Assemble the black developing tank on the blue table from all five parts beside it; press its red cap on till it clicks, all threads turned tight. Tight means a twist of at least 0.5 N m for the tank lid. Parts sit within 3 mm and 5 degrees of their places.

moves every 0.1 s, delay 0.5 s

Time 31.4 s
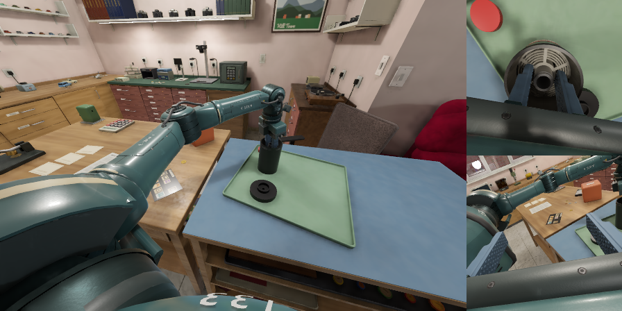C536 R556533265421506561561508579110e603599205 L538590384515599509542502409031e466543341

hold
hold
L499496501
L499485500
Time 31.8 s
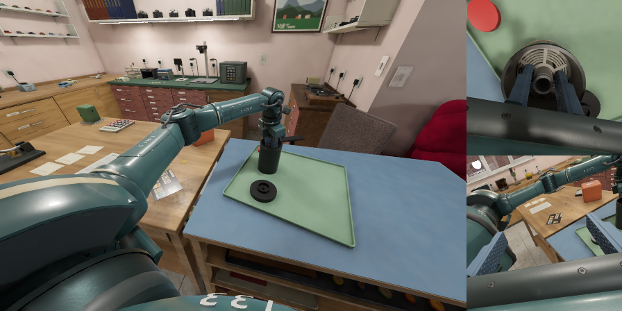C536 R556533266421506561561508579110e603599205 L538592384515598509542502409031e466544341

L500470500
L500463498500499500500
L499471496500492500500
L497482491500483501531
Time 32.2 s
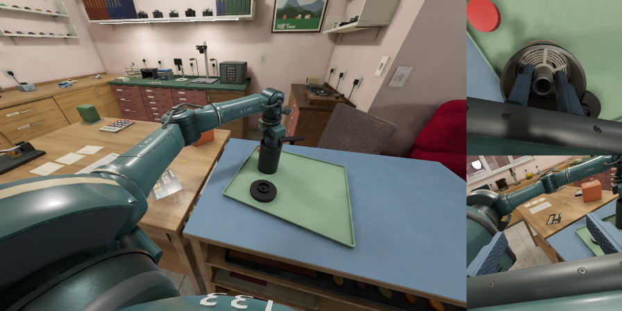C536 R556533266421506561561508579110e603599205 L538592384515598509542502409031e466544341

L493492483499471502500
L491499474498460501500
L489504470498454501500
L489507469497451501500
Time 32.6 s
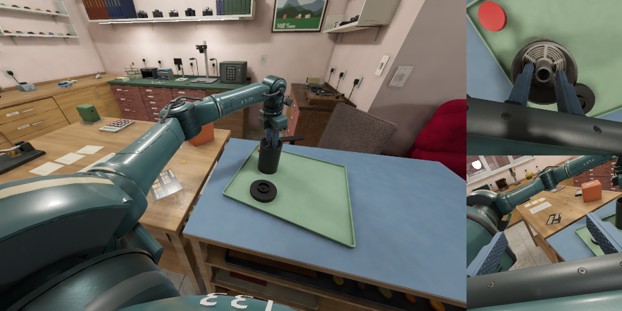C536 R556533266421506561561508579110e603599205 L538580384514599509544502410031e466538340

L490510469496450500500
L491512469496450499500
L491515471497451499500
L491518472497451499500
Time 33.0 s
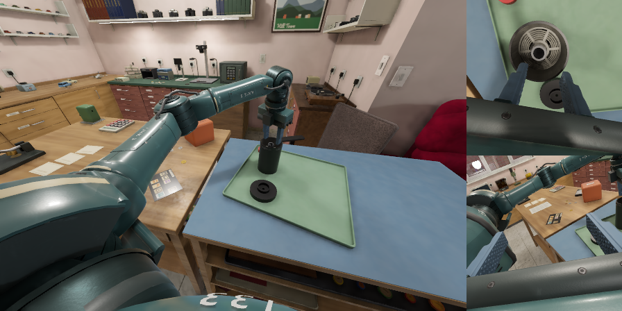C536 R556533266421506561561508579110e603599205 L536577377508599512575502434050e463537341

L493521475497451498500
L495524479497451497500e490512500
L497527484498452497500e492511500
L498527489498456497500
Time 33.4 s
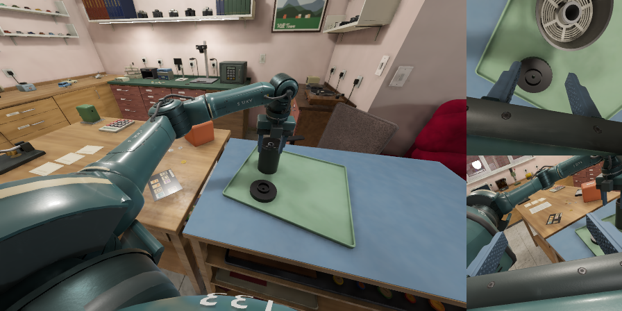C536 R556533265421506561561508579110e603599205 L531581363499600509600500502062e460539341

L499522494499466497500
L499515498500477498500
L500508499500488499500
hold
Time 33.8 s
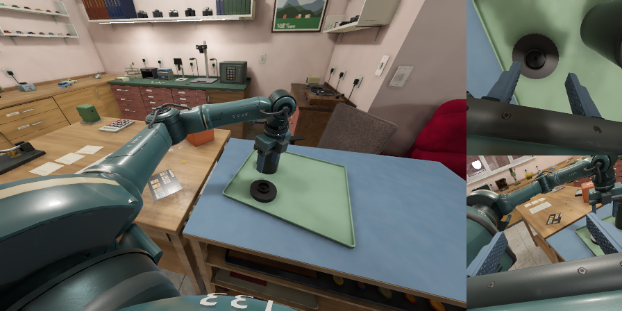C536 R556533265421506561561508579110e603599205 L528591351497600502566500575062e455546341

hold
hold
L499506499499500500500
L499513498
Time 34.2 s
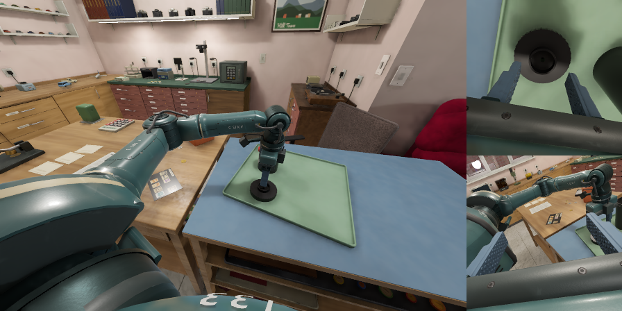C536 R556532266421506561561508579110e604598206 L528598348500600501529500596062e453548341

L499519498
L500520499
L500517500
L500512500
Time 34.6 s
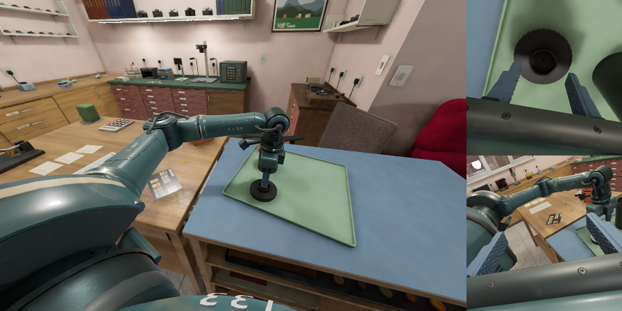C536 R556532266421506561561508579110e604598206 L528600348500600500525500597062e453549341

L500506500
hold
hold
L500500500500500500473
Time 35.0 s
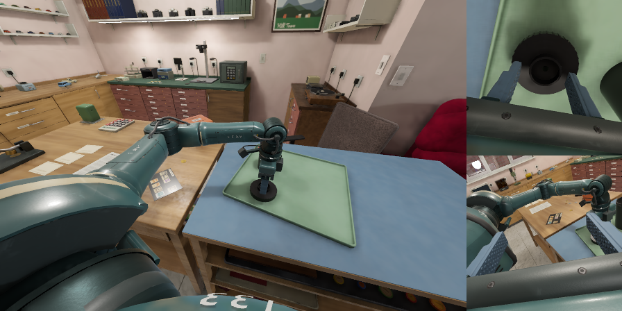C536 R556532266421506561561508579110e604598206 L527607348500600500525500597062e452552341

hold
hold
hold
hold
hold
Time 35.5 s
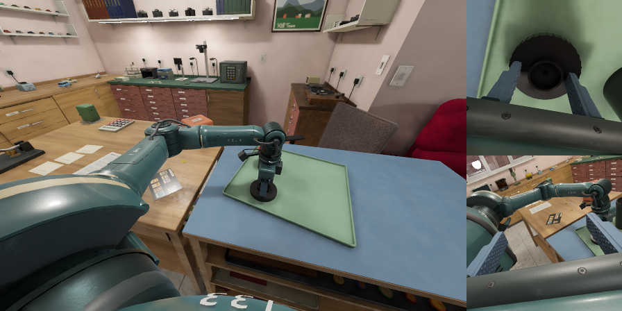C536 R556532266421506561561508579110e604598206 L528609348500600500525500597062e452553340

hold
hold
R504498510500501503500 L500491500
R508495521499502507500 L500481500500498500500
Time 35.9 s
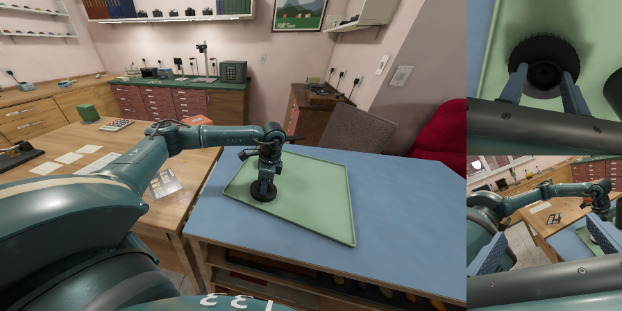C536 R556532266421506561561508579110e604598206 L528609348500600500525500597045e452553340

R513494533499503510500 L500469502500495500500
R515495543498505511500e491501517 L500460504500493500500
R515499549497506511500e490501520 L500455507500491500500
R514503552497506511500e490502521 L499453510500490500500
R512508553496507509500e490502522 L498454513500491500500
R508511553496507507500 L497455517500491500500e503471499
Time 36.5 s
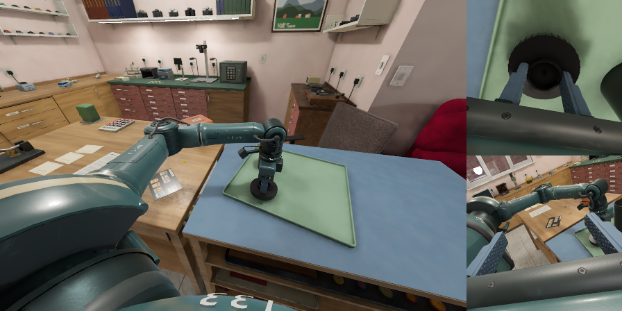C536 R557531270421503562562512578110e603599207 L528605348500600500524500597045e452552341

R505515552496507506500 L498460525500491500500e506464498
R503519552495507505500 L500467533500490500500e508465496
R500522550495507503500 L506481539500490500500e517476496
R497525549495507501500 L511494544500491500500
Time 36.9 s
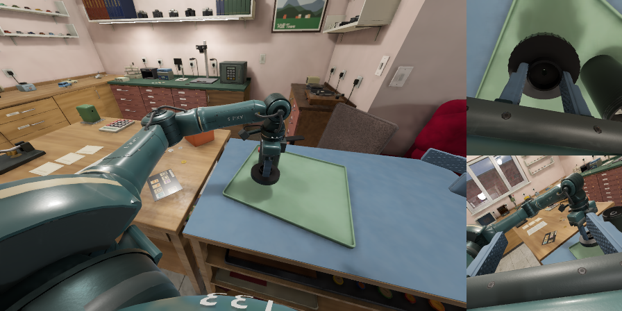C536 R563532290426493567564525573110e599600216 L527587351500600500511500599045e453544341

R494528548495507500500 L515502544501492500500
R492531546495506498500 L516508539501492500500
R490532543495506496500 L513508528501494500500
R488535541495506495500 L510507519501496500500
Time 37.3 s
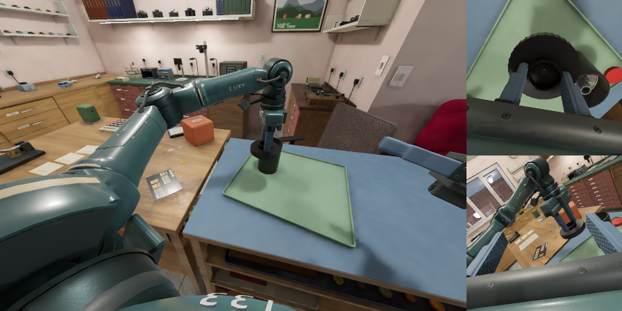C536 R565538313434492575568536564110e594601226 L527570362500600499497501600045e456530340

R486537538496506494500 L505505510
R485538537496506492500
R484540535497506490500
R483541533498505488500
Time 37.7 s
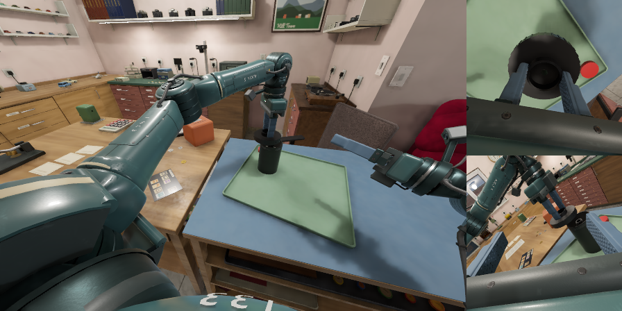C536 R561552336442499581574540554110e587600235 L533570381500600499483501598045e474528338

R483543530498504486500
R483543528499504485500e482499512
R484541524500503484500e483499511
R486538519500502484500e486498509
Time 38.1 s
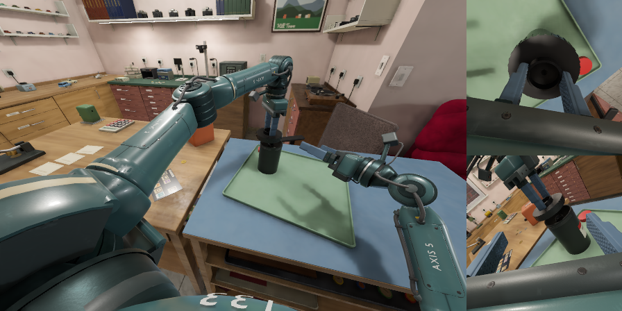C536 R556566351448508585581536546110e583600240 L534572385500600500480500598045e478529337

R491528513501501487500
R494518508501501491500
R497508504
R499502501500500499500
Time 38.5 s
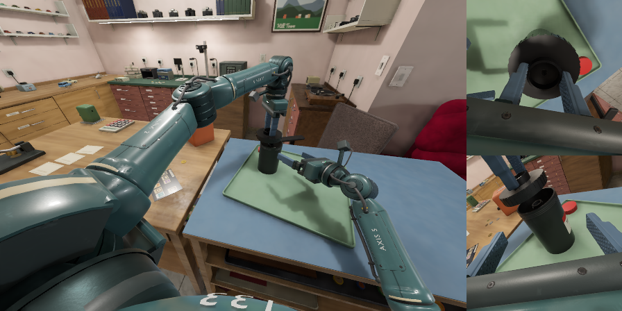C536 R548584364456519588589519540110e576599245 L534572385500600500480500598045e478529337

hold
hold
hold
R494499505
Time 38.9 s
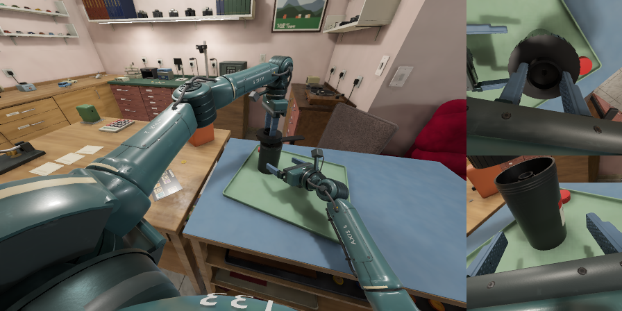C536 R543596370462526589592501539110e571598248 L534572385500600500480500598045e478529337

R488499512501500499500
R486502520
R487506525
R489507526
R490507524
